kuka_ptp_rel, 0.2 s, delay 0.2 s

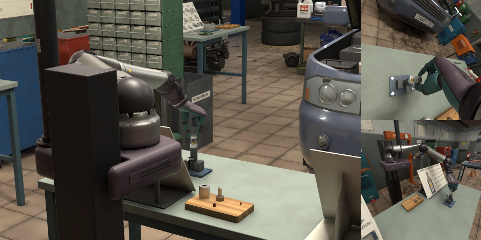R joints -66 85 -71 71 56 41 38, 649 261 988, 1 -1 -100, 88 -47 1, 12, tips 15 27 125, 16 62 125, 6 45 63, -10 42 56, -22 42 51. Torso joints 852. Base. Camera -969 -989 1619, 75 61 -27, 63 -78 -2

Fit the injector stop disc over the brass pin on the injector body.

PTP_REL {A1 0.09, A2 -0.02, A3 -0.01, A4 -0.11, A5 -0.06, A6 0.05, A7 0.02}
GRIP(0.0)
